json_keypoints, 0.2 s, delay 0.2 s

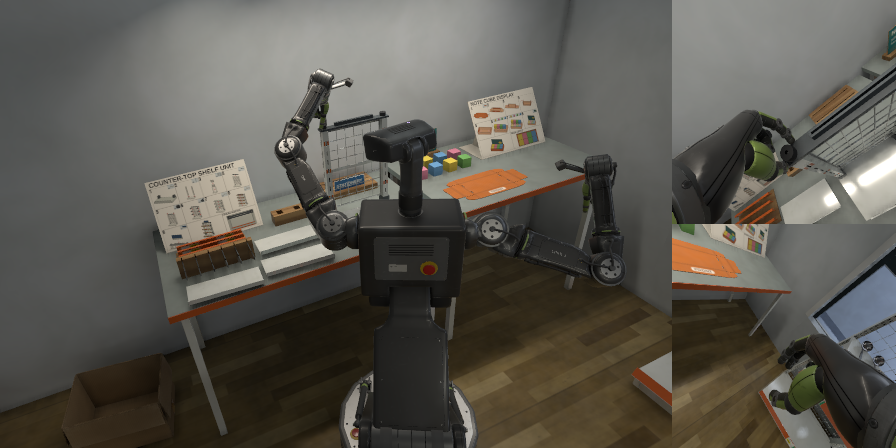R 290 -581 1006, 7 -5 -100, 86 -50 8, 42, tips 15 18 124, 24 75 125, 6 75 125, -10 40 66, -21 39 59. L 596 314 1192, 0 0 -100, -91 -42 0, 8, tips 1 -31 124, 29 -64 125, 6 -44 69, -10 -42 61, -21 -41 56. Base. Camera -1066 41 1798, 84 13 -53, 11 -99 -7
{"right": {"points": [282.2, -575.6, 1125.8, 263.5, -565.6, 1003.7, 317.0, -596.7, 1008.7], "thumb": [14.6, 18.1, 124.2], "index": [23.8, 75.1, 125.3], "middle": [5.9, 75.2, 125.1], "ring": [-9.8, 40.1, 65.7], "little": [-21.2, 39.5, 59.1]}, "left": {"points": [596.0, 314.2, 1312.0, 583.8, 308.7, 1191.9, 608.9, 320.3, 1192.0], "thumb": [1.2, -31.4, 124.2], "index": [28.9, -63.9, 125.3], "middle": [6.4, -44.2, 69.5], "ring": [-10.3, -41.7, 61.5], "little": [-21.4, -40.7, 56.0]}, "base": [0.0, 0.0, 0.000]}

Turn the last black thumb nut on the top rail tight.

{"right": {"points": [282.3, -576.0, 1125.6, 263.4, -565.9, 1003.5, 316.9, -597.0, 1008.5], "thumb": [14.7, 17.6, 124.2], "index": [23.7, 75.2, 125.3], "middle": [5.6, 76.0, 125.1], "ring": [-9.8, 40.4, 65.8], "little": [-20.9, 39.5, 59.2]}, "left": {"points": [596.0, 313.6, 1311.6, 583.8, 308.2, 1191.5, 608.9, 319.8, 1191.7], "thumb": [17.4, -34.1, 122.8], "index": [15.7, -60.4, 124.7], "middle": [6.4, -44.2, 69.6], "ring": [-10.3, -41.6, 61.4], "little": [-21.0, -40.7, 56.2]}, "base": [0.2, -0.1, 0.000]}
